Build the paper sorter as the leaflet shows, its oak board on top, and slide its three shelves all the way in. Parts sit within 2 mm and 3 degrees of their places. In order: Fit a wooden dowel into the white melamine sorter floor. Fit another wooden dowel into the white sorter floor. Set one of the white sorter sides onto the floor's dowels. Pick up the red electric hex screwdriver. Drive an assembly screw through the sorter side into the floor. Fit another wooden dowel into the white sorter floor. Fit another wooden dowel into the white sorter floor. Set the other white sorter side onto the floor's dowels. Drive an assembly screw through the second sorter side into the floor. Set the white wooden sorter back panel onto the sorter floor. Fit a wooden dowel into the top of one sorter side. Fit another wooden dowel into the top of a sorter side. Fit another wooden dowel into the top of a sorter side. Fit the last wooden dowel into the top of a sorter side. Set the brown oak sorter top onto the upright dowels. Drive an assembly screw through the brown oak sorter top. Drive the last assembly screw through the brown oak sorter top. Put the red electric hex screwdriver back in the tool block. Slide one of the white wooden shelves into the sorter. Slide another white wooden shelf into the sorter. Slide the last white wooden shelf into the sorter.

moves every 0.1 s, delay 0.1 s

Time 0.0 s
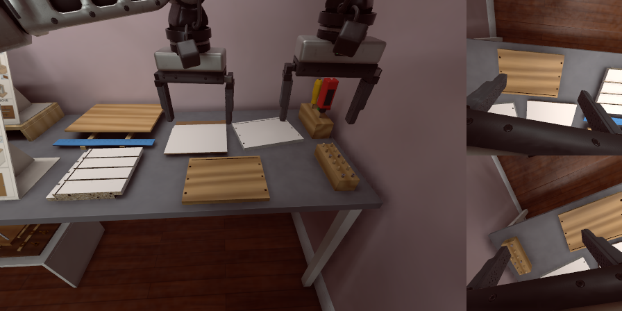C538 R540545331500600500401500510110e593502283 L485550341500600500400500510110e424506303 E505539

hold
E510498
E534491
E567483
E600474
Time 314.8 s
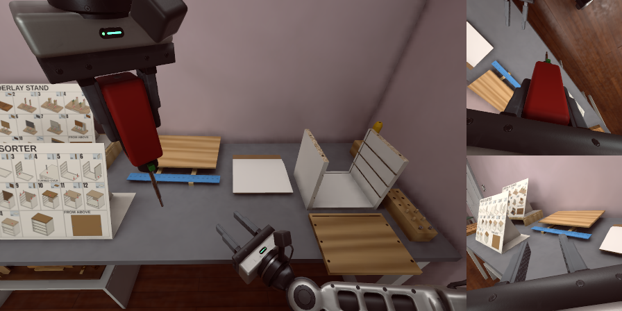C537 R498606323436502576576499565045e602584267 L470532307490599513422501437042e411491276 E490538

R501500500 B487499534
L501499501 B491500523
B495500512
R501500500500501500500 B501500507
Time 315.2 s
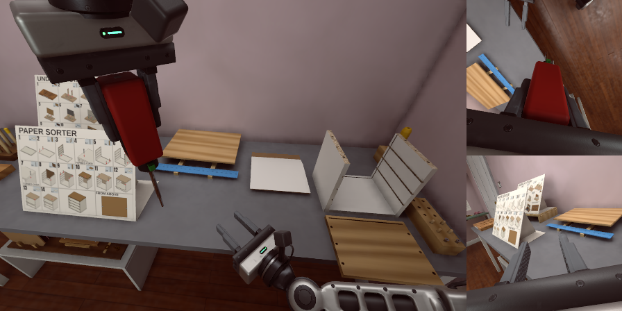C537 R498606323435501576576499565045e601584267 L470532307490599513422500437042e410491274 E490538

B506500511
B512501522
B517501535
B523501546
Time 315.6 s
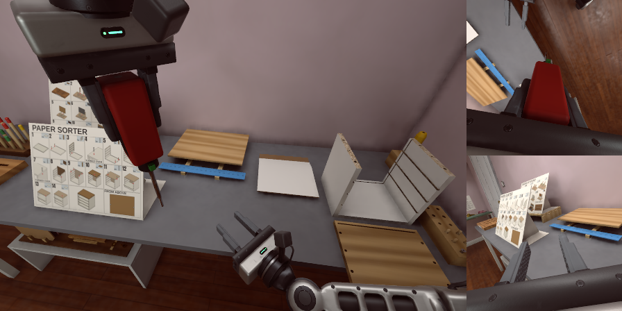C537 R498606323436501577577499564045e602584265 L470532307490599513423500437042e410491273 E490538

R499501500 B527501555
B531502563
R499500500 L499499500 B534502569
R499499500500499499500 B537502574
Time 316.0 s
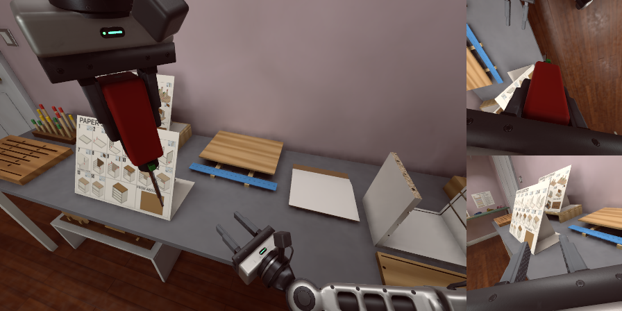C537 R498606323436501577577499564045e602584263 L470532307490599513423500437042e411491274 E490538

B538503577
R500500500500500500500 B538503579
L499499499 B538503578
B537503575
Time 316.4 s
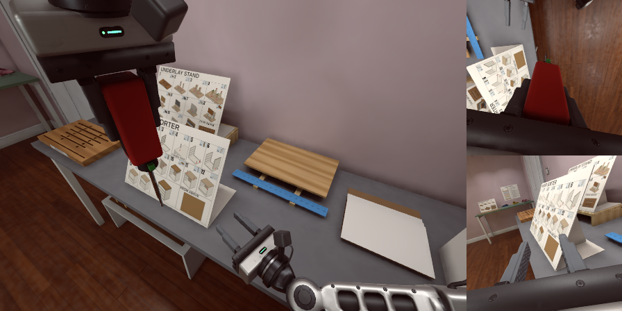C537 R498606323436502577577498564045e603584262 L470532307490599513423500437042e412491274 E490538

R500500500 B535502570
B532502565
B528501558
B524501548
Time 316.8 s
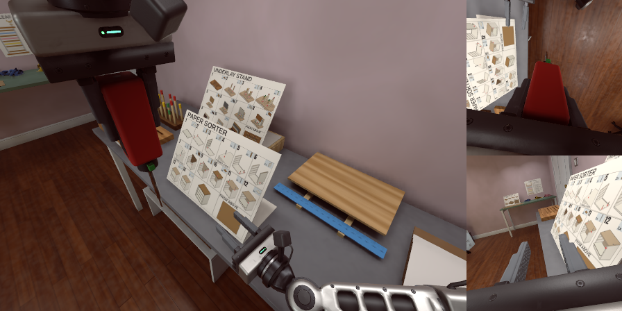C537 R498606323436502577577498564045e602584263 L470532307490599513422500437042e411491273 E490538

L501499499 B519501538
B513501527
R501500499 B507500516
R502499499 L501499499
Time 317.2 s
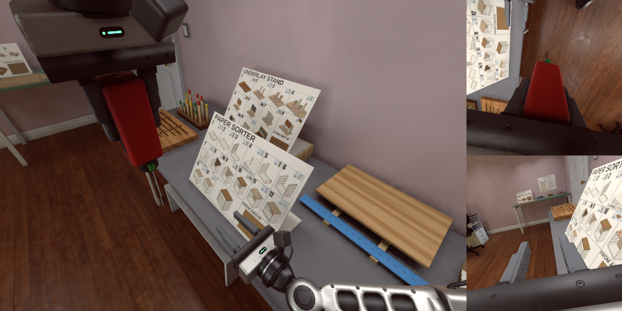C537 R498606323436502577577498564045e601584266 L470532307490599513422500437042e410491273 E490538

hold
R501500500 L501499500
hold
hold
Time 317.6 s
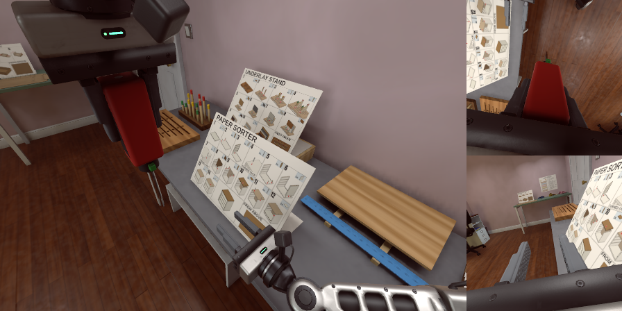C537 R498606323436502577577498564045e601584267 L470533307490599513422500437042e410491273 E490538

hold
E499500
E488501
E464501
E432502
E400502
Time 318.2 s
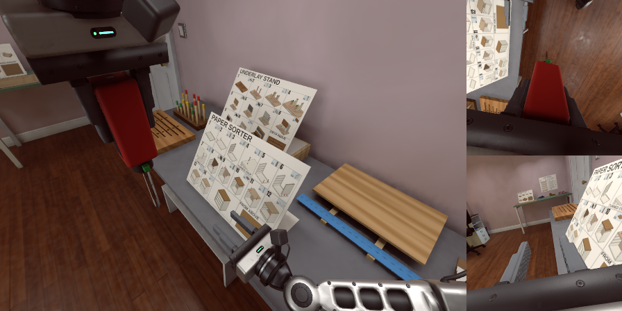C537 R494606323432502573573498568045e599584272 L466532306489599513426500433042e408491269 E487538

E373502
E356502
E351503
E357503
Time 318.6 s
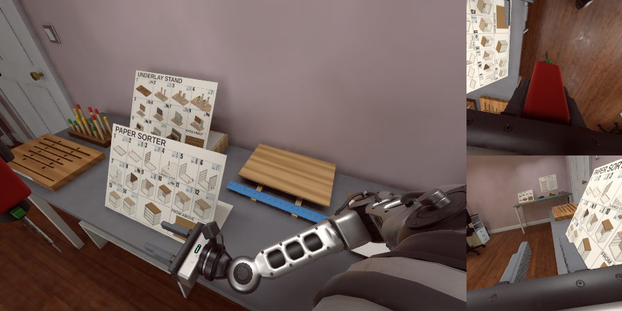C537 R450605309406502533533498594045e567584313 L434532281485599506466500406042e400491221 E459538

E374502
E402502
E437501
hold
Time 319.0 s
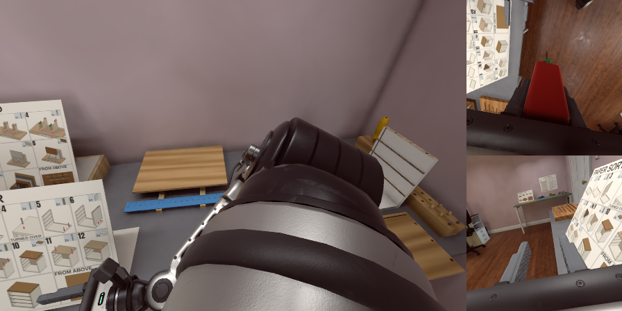C538 R415605269403502477477498597045e511583336 L416532237484599497522500402042e420491168 E427539

hold
hold
hold
hold
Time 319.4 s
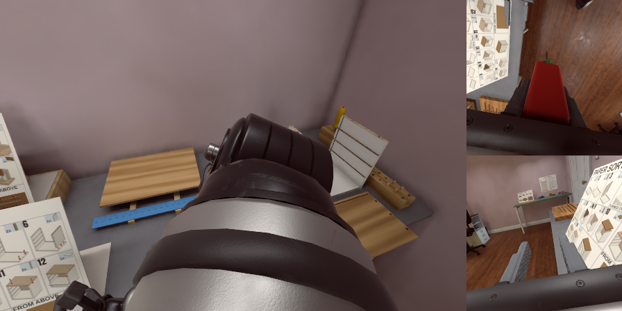C538 R411605259406502466466498594045e499583336 L416532227484599495532500405042e427491159 E420539

hold
R500495501500500500535
R501489505
R507487518
R515487532
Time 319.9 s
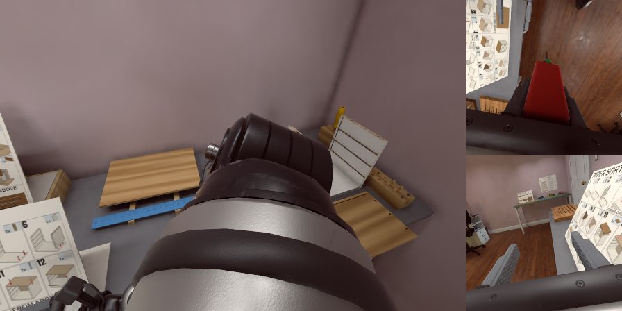C538 R411602261406502466466498594080e499582338 L416532227484599495532500405042e427491159 E420539

R523490544
R526495551502500500500
R525502553508500500500
R521507551515500500500
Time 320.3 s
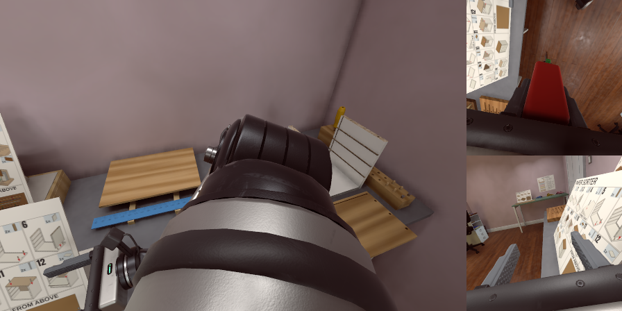C538 R421599280406503466466496594080e510567349 L416532227484599495532500405042e427491159 E420539

R515514547522501499500
R510520542526501497500
R508523540528500495500
R509524539529499493500
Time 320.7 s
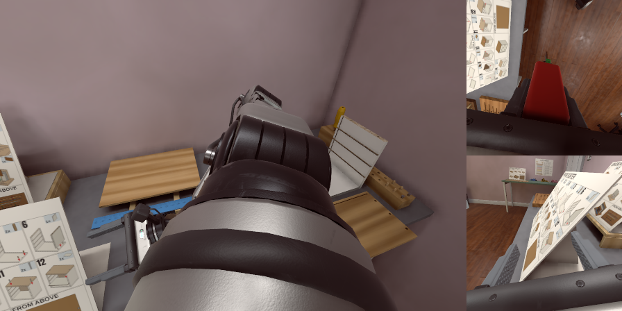C538 R428606300406518470466466588080e517550355 L416532227484599495533500405042e427491159 E420539

R512525540528498490500
R515526541527497488500
R520525543526496487500
R524524545525496485500
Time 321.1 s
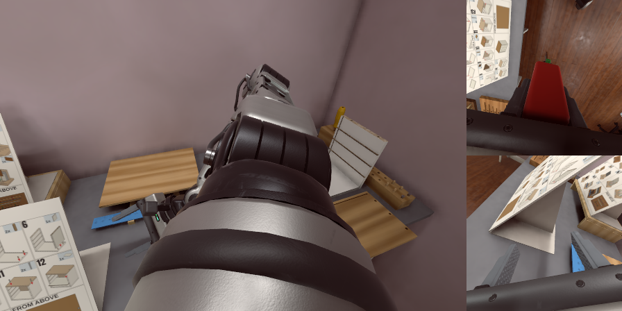C538 R434617317412543479455440566080e520540357 L416532227484599495532500405042e427491159 E420539

R529523546524495484500
R533521547522493483500
R537518549521491481500
R539513550520490480500
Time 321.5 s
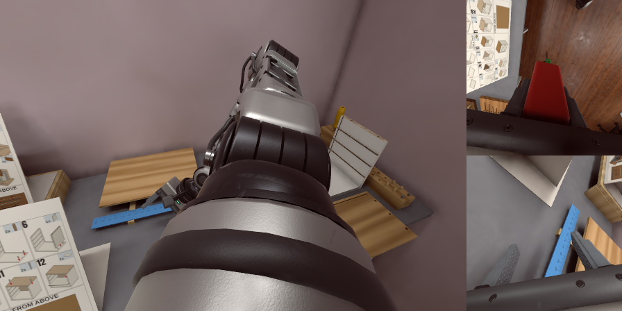C538 R447626337428568491434436539080e523529357 L416532227484599495532500405042e427491159 E420539

R542509549519489480500
R544505550518488480500
R544500550516486480500
R543495550515485480500
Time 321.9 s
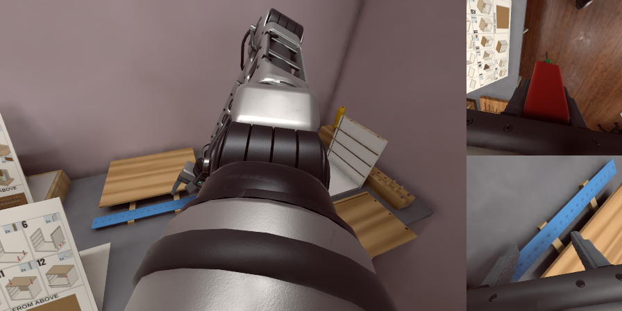C538 R466630358452588502413452509080e522517355 L416532227484599495532500405042e427491159 E420539

R542490551514485481500
R541487551513484480500e499483495
R539487552512485481500e499488496
R538489552510487483500e502496498
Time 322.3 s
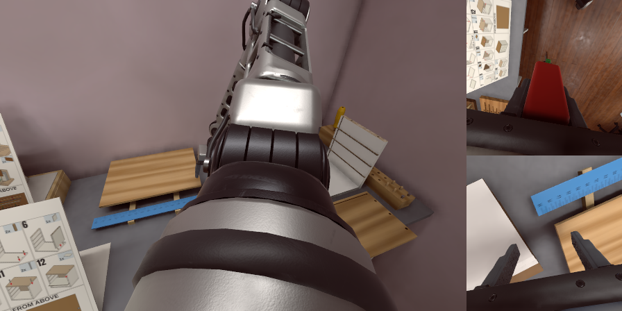C538 R484625380478597512404481480080e522508353 L416532227484599495532500405042e427491159 E420539

R536496552507492487500
R535505552504495492500
R533515551502498496500
R530522548501499498500
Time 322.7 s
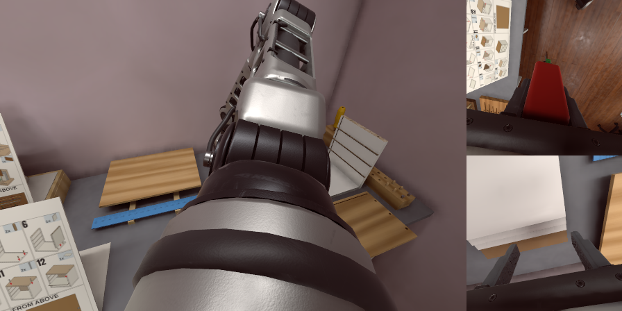C538 R500625402493598519405499469080e525512353 L416532227484599495532500405042e427491159 E420539

R523528539
R516529528
R507524514
R501517503
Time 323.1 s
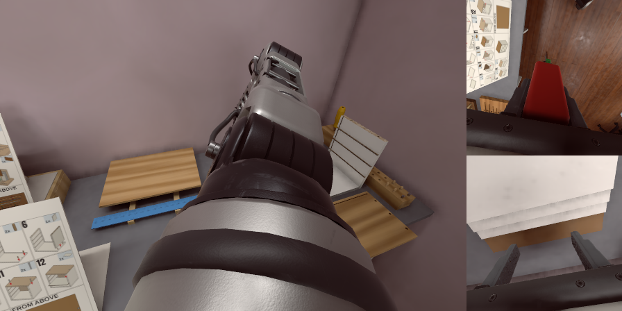C538 R509636417494598518405500468080e525530356 L416532227484599495532500405042e427491159 E420539

R500509499
hold
hold
hold
R500504501
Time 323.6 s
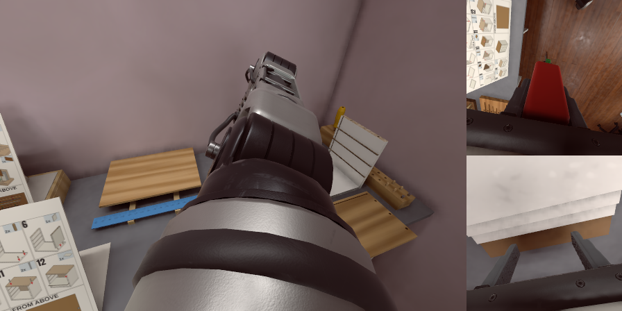C538 R509639417494598519405500468080e523534357 L416532227484599495533500405042e427491159 E420539

R499509502
R499513502
R500513503
R501510501
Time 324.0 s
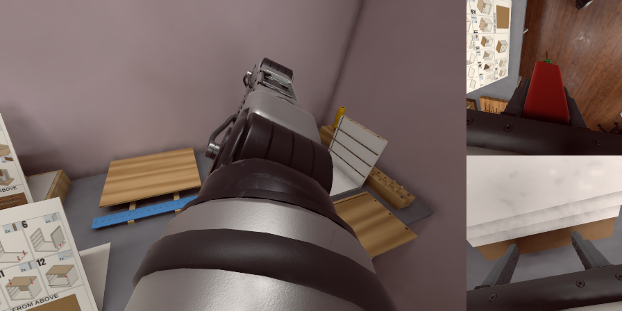C538 R508642418494598519405500468080e521537357 L416532227484599495532500405042e427491159 E420539

R502506498
R503502493
R505501486
R508500479
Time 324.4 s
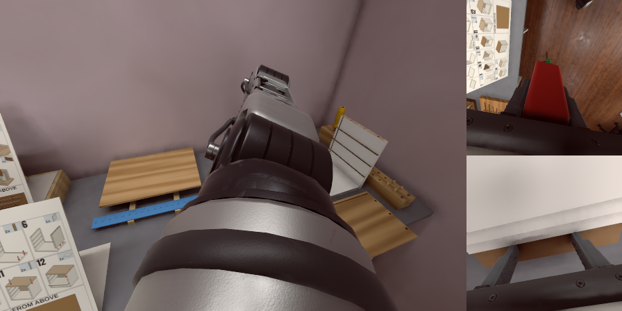C538 R509645417494598519405500468080e521539357 L416532227484599495532500405042e427491159 E420539

R509500474499500500500
R509500473
R509500472
R510500472
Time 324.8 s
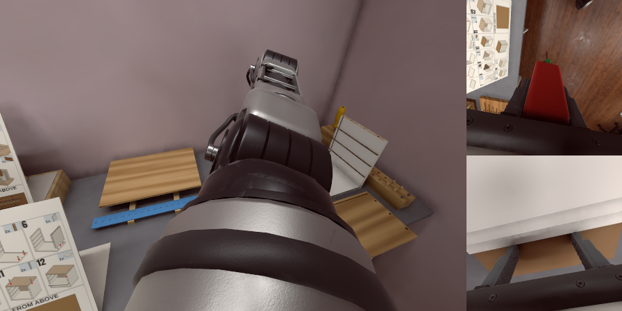C538 R512645407494598519405500468080e524532356 L416532227484599495533500405042e427491159 E420539

R510500473
R509500473
R509500472
R510501472
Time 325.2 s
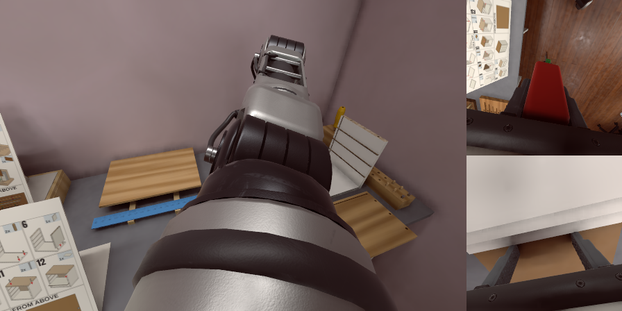C538 R516645395494598519405500468080e526525356 L416532227484599495532500405042e427491159 E420539

R510501473
R509501472
R509500473
R510500473e496494500
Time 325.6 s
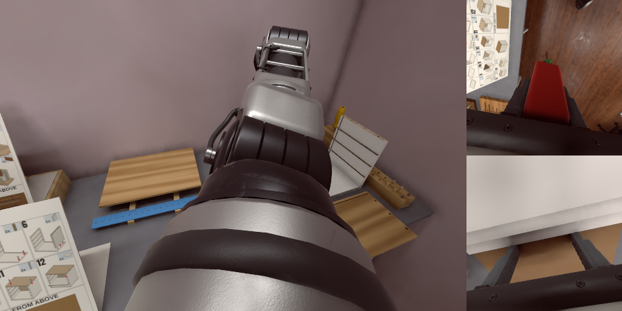C538 R520645383494598519405500468080e527521355 L416532227484599495532500405042e427491159 E420539

R510500473e497496500
R509500472
R509500473
R510500472
